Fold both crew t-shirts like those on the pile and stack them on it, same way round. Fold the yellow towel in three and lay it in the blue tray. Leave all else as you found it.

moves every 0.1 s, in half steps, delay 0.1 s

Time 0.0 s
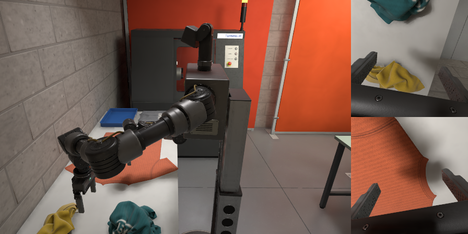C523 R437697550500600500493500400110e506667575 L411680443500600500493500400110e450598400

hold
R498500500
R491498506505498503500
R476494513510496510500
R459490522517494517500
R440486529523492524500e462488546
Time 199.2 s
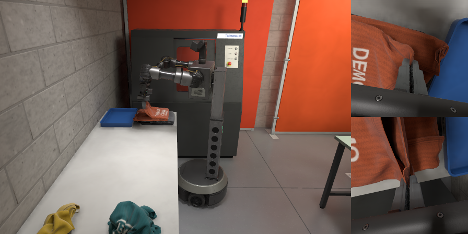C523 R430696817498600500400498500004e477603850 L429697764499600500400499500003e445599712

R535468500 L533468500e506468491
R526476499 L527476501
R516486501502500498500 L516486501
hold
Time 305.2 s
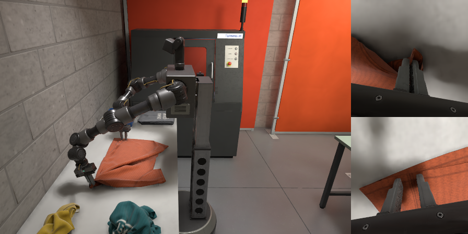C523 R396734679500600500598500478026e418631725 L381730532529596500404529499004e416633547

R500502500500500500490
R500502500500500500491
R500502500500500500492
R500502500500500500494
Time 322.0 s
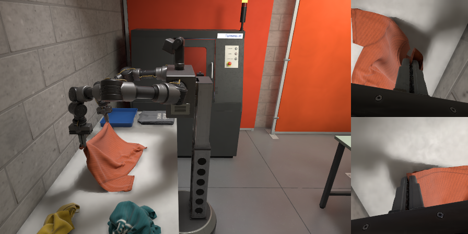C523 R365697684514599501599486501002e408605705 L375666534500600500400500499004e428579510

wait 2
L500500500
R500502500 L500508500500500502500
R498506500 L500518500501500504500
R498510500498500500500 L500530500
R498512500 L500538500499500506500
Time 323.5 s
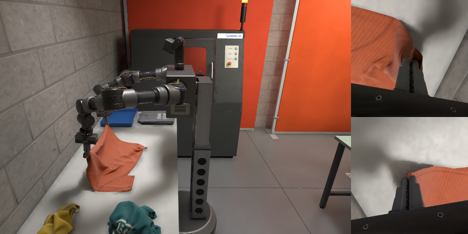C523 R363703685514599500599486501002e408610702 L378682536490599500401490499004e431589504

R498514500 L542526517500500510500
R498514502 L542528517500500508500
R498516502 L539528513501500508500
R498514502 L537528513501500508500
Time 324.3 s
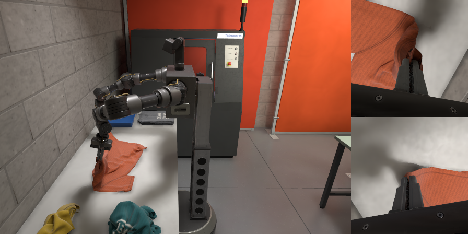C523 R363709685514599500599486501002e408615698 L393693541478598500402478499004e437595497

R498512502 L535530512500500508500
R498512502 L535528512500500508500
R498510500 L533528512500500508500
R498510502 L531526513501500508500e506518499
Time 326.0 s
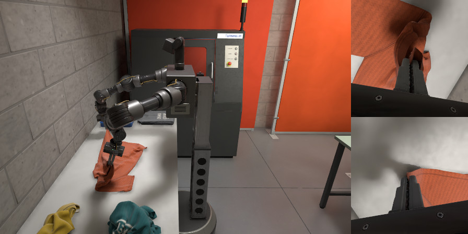C523 R362713686514599500599486501002e409618694 L405703546469595500405469499004e439603494

L514510501499500504500
L523518502499500504500
L529524503499500506500
L535528502499500506500
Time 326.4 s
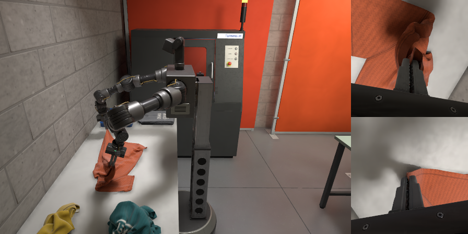C523 R362713686514599500599486501002e409618694 L407705546467595500406467499004e440605494

L537530501500500508500
L537532501500500508500
L539532503500502508500
L539532503500502508500
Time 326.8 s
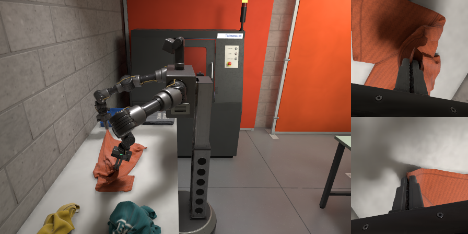C523 R362713686514599500599486501002e409618694 L414711546463593499407463499004e442611492

L537532501
L537532501501500506500
L537532501501500508500
L539534501500500508500
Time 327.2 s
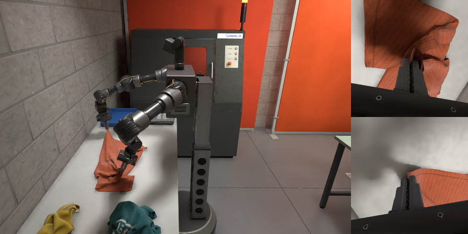C523 R362713686514599500599486501002e409618694 L421718547459591499409459499004e447619490

L539532501500500508500
L535530502501500508500
L533528500501500508500
L524524500
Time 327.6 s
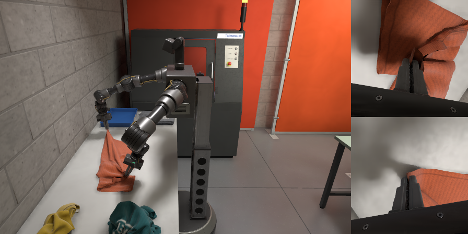C523 R362713686514599500599486501002e409618694 L428724547455589499411455499004e456627486

L518516501e537530493
L508508500501500504500
hold
hold
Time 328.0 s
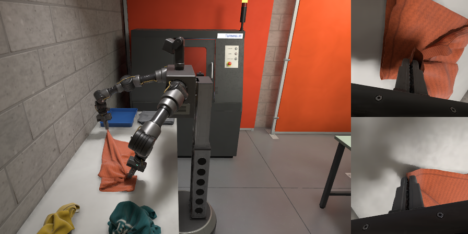C523 R362713686514599500599486501002e409618694 L432727547453588499412453499004e464633485

hold
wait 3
L500500502
hold
hold
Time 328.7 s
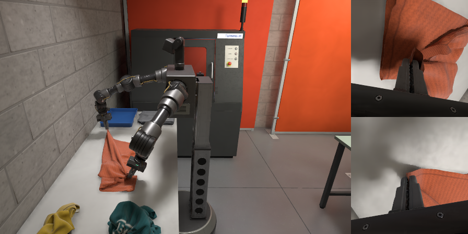C523 R362713686514599500599486501002e409618694 L432727547452588500412452499004e465633484

hold
L502500500500500498533
hold
L502498500
hold
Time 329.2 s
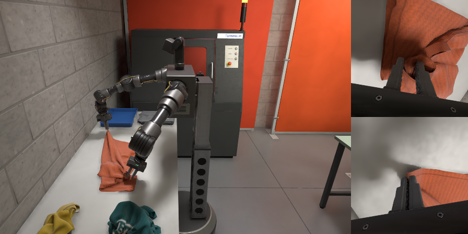C523 R362713686514599500599486501002e409618694 L432727547453588499412453499029e464633485

L502498500
hold
hold
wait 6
L506488501499502496500
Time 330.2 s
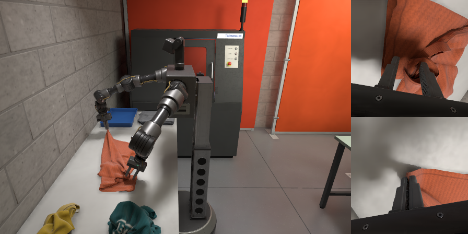C523 R362713686514599500599486501002e409618694 L432727547453588499412453499037e464633484

L512476500500502492500
L516460499501500486500
L516452497501500484500
L506446499499500482500
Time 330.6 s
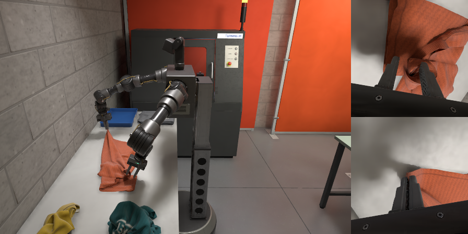C523 R362713686514599500599486501002e409618694 L434723547457590500410457500037e462628484

L496448501498500480500
L478448504498498480500e414440543
L467450508498498480500e428446540
L454450515498500480500
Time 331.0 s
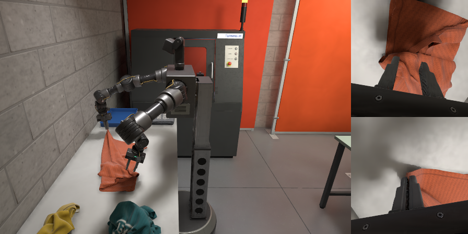C523 R362713686514599500599486501002e409618694 L433713547468595501405468500037e449617489

L446452518498500480500
L439454522499500482500
L437460524499498482500
L437466524499500482500
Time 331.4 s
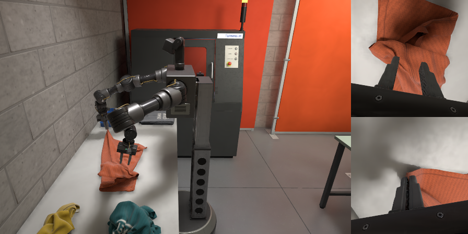C523 R362713686514599500599486501002e409618694 L424704550480598500402480500037e438607496

L437472524501500482500
L441478523501500486500
L441482523500500490500e467478539
L441486523499500492500e467480541
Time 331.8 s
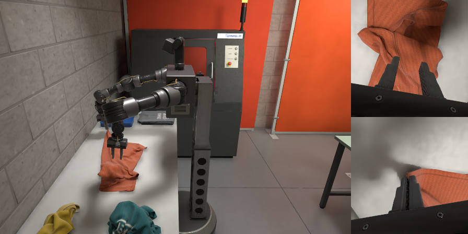C523 R362713686514599500599486501002e409618694 L412698555491600500400491499037e431601503

L439488524499500494500e467484543
L437488524501500494500
L435490524501500494500
L437492524
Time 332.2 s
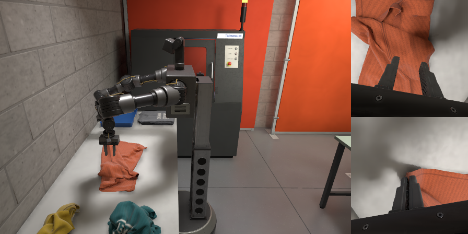C523 R362713686514599500599486501002e409618694 L401696560496600500400496499037e425598511

L443494523499500496500
L453496519499500496500
L464498515
L481500508
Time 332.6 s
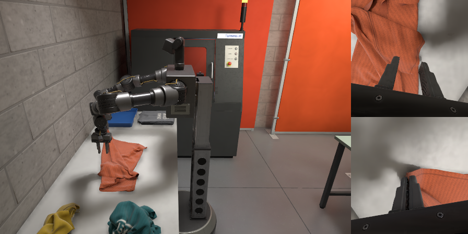C523 R362713686514599500599486501002e409618694 L390695564500600500400500499037e420598519

L493500503500500500500
hold
hold
hold
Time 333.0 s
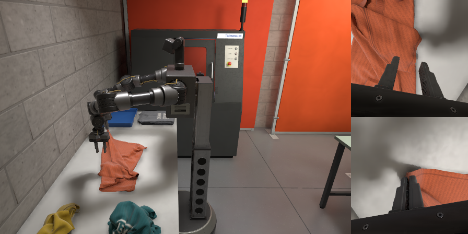C523 R362713686514599500599486501002e409618694 L387695565500600500400500499037e418598521

hold
L496508499500502500500
L489520496
L483534495500504500500
L479542496500506500500
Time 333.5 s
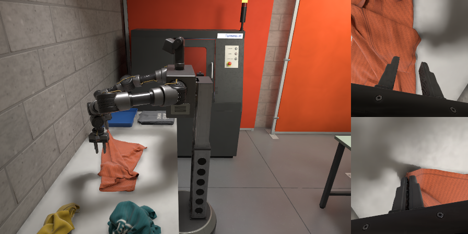C523 R362713686514599500599486501002e409618694 L386696565500600500400500500037e418599522

L477550496500508500500
L479554496500508502500
L481558497500508502500e492532522
L487558496500508502500
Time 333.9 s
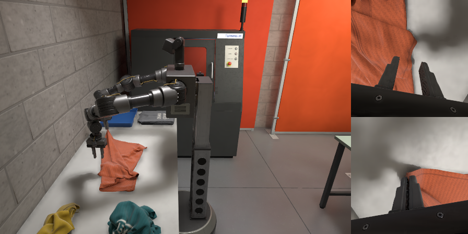C523 R362713686514599500599486501002e409618694 L382705564501600500400501505037e417605525

L491558498500508500500
L498558500
L498560500500504502500
L500560500
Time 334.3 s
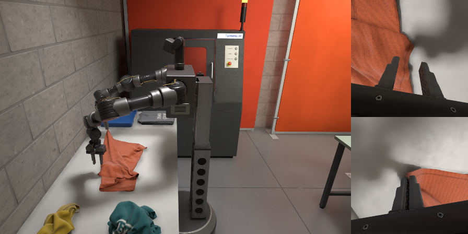C523 R362713686514599500599486501002e409618694 L380716564501600500400501510037e416612529

L500558500
L500552500
L500542500500502500500
L502532500
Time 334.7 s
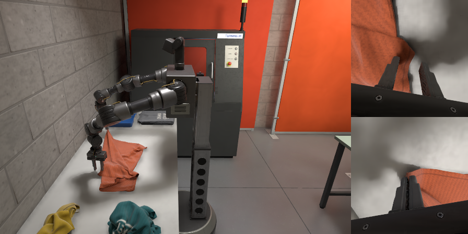C523 R362713686514599500599486501002e409618694 L380728564500600500401500511037e416620532

L500518502
hold
hold
hold
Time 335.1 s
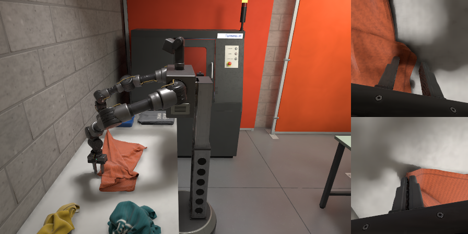C523 R362713686514599500599486501002e409618694 L380732564500600500401500512037e416623534

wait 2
L500502500
L500506500
L502508500
L502508500
L500506500
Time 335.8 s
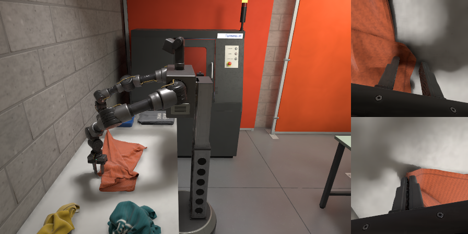C523 R362713686514599500599486501002e409618694 L380733564500600500401500511037e417623534

L500506500
hold
hold
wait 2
L500506498500500500464
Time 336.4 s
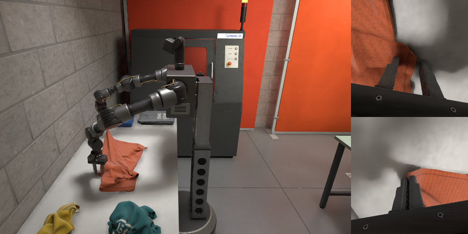C523 R362713686514599500599486501002e409618694 L380733564500600500401500511037e417624534

L498506498
L496506499
hold
L496506501
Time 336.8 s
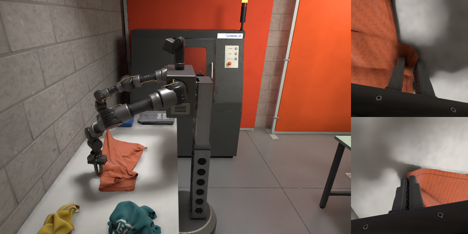C523 R362713686514599500599486501002e409618694 L380733563501600500401501511011e416624535

hold
hold
L500504500
L500506500
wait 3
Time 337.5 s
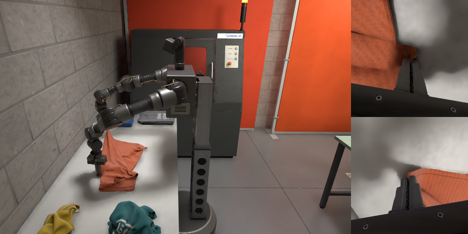C523 R362713686514599500599486501002e409618694 L379734564500600500401500511003e416624535

L498492500
R500498500 L494478499500502502500
R500494500 L490458500
R500488500 L488442500500504500500
R502484500500498500500 L488430500500506500500
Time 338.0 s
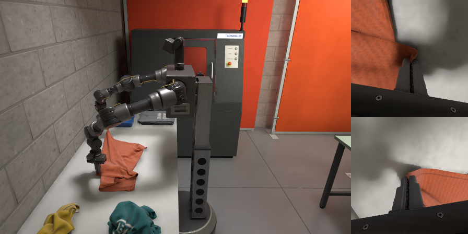C523 R362713686514599500599486501002e409618695 L378730563500600500401500512003e416622533

R500482500 L487426498500506500500
R500480500 L492422500500506498500
R502480498 L494422499500508498500
R506476499 L495422497499508496500
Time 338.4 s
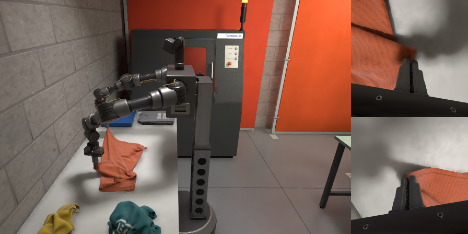C523 R362710686514599500599486502002e408615696 L376716563499600500401499516003e415613531

R510474498 L495422497499510496500e497442494
R512468498 L496420499501510496500e495440495
R515466495 L498420498499510496500
R518462497 L498420498499510496500
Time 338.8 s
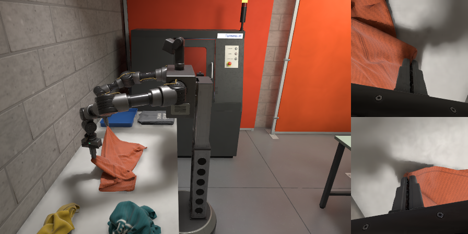C523 R363705685514599500599486502002e408611701 L375702563501600500402501522003e415602529

R520462496 L500422498499510496500
R520460498e502462534 L500424498501510496500
R522460498500500498500e503456528 L502426498501508496500
R524458500e504456530 L506426499501506496500
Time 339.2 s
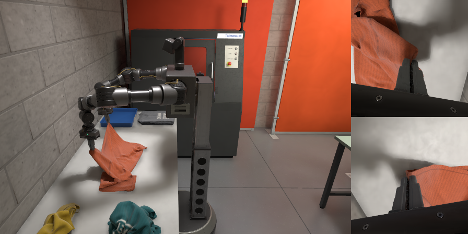C523 R367698684514599500599486502002e408605709 L375687562504600500404504528003e416592528

R527456501e504454532 L512424500499506496500
R531452502500500498500e509452535 L521424502500506498500e513434495
R537450501e511450535 L525424503500506498500e517430495
R541448502499500496500e513446534 L533424502502506498500e522430490
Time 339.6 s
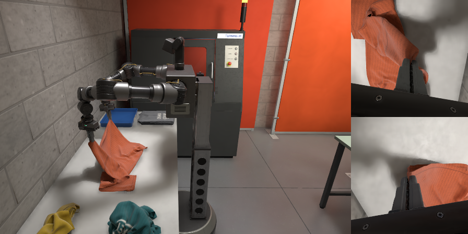C523 R371690684514599500599486502002e409596715 L377672562506600500405505532003e418582527

R543446502e514446532 L539424503501506496500e527428491
R545446502e517450536 L543426502e528434489
R549446501e517458536 L547428501499506496500
R551446503500500498500e520448533 L549430501
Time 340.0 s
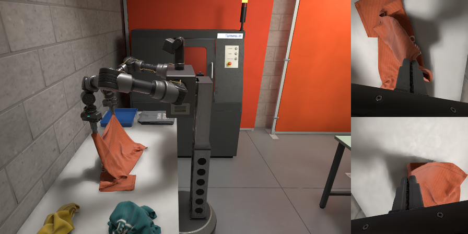C523 R379680685515599500599485502002e412586721 L384658563507600500407506535003e423568524

R553446502499500496500e522446529 L549432503501506496500e536440487
R555448502e522452529 L551438503501506496500e537440489
R556450504e522462530 L553440502501506496500
R556456504e521466527 L551446503
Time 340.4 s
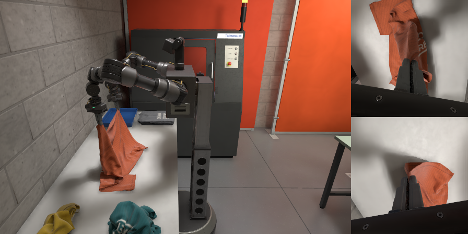C523 R389669685516599500599484501002e416576728 L393645563509600500408508539003e429557521

R556458504499500496500e524454522 L551450503501504496500e535458489
R557460501e524454520 L553454502501504496500e539452493
R560462503 L558458503501506496500e539456493
R566464504 L562458505499504496500e536468487
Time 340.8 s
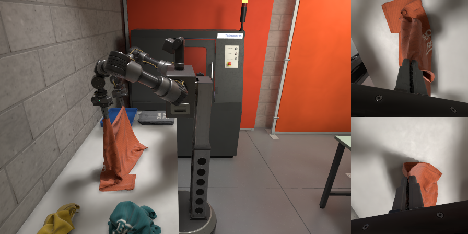C523 R401660685518598500598482501002e422567734 L404634564511599500409510541003e438547518

R568464506501500496500 L564458504499504496500e534476484
R570464505 L566460504501502496500e537478479
R570466503 L570464503501502494500
R574468502 L572468503501504494500
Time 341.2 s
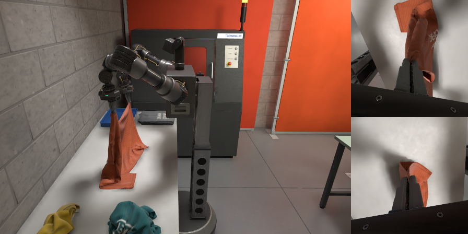C523 R413654686519598500598481501002e425563738 L415628564512599500410511543003e444544515

R576470504499500496500 L574470504
R576472506 L574472504501504496500
R570476505 L570476505
R558480503 L558482503501502496500
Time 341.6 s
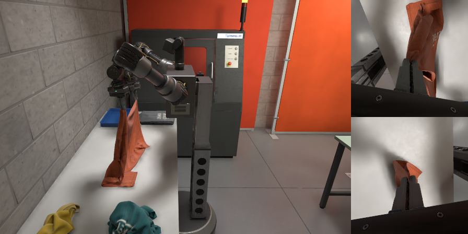C523 R427649687520598500598480501002e430560743 L429622565515599500412513545003e451541511

R543486502 L543488502
R523492502 L522494500e514492497
R508498500 L508498500500500498500
hold
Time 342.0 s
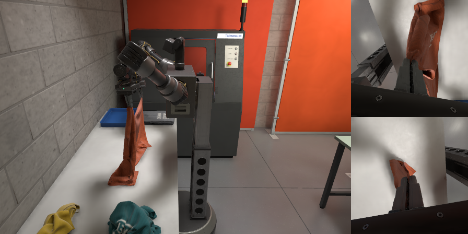C523 R436646688520598500598480501002e433558746 L438619565516599500412514546003e455539508

hold
hold
hold
hold
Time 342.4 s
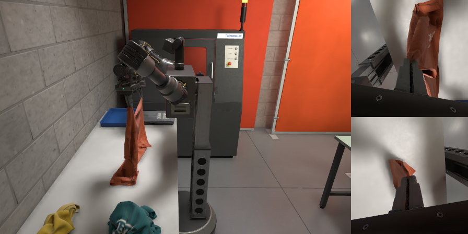C523 R436646688521598500598479501002e433558746 L438619565517599500412515545003e455539509

hold
hold
hold
hold
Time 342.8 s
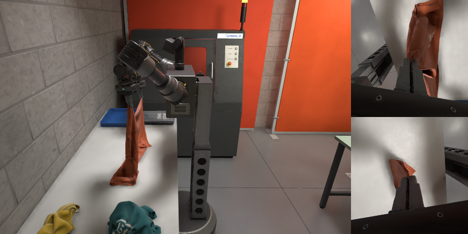C523 R436646687521598500598479501002e433558746 L438619565517599500412515545003e455539509

hold
hold
hold
hold
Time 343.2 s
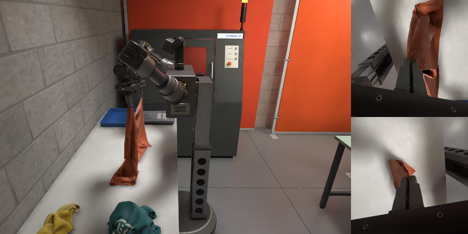C523 R436646688521598500598479501002e433558746 L438619565517599500412515545003e455539509

hold
hold
hold
hold
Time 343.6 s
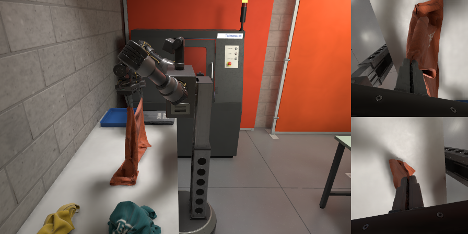C523 R436646688521598500598479501002e433558746 L438619565517599500412515545003e455539509

hold
hold
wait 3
B495500500
B486500500
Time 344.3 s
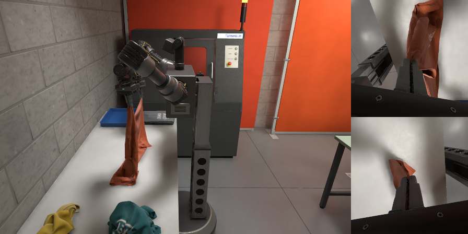C523 R436646688521598500598479501002e433558746 L438619565517599500412515545003e455539509

B475500500
B464500500
B455500500
B446500500
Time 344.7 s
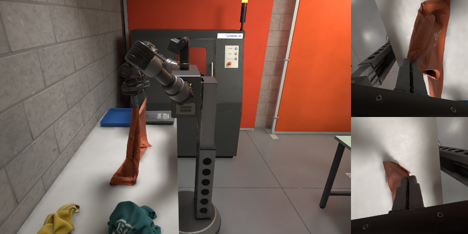C523 R446646688521598500598479501002e443558746 L448620565517599500412515545003e465539509

B440500500
B434500500
B431500501
B429500501
